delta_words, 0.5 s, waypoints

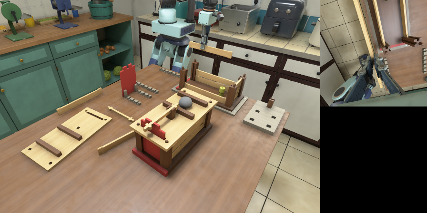R 251 399 1120, -1 100 1, -63 0 -78, 7. Base. Camera 625, 0 60 80, 100 0 0

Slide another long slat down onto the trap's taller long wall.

R right 36 down 42 near 96 cw 1 close 7 B500500500
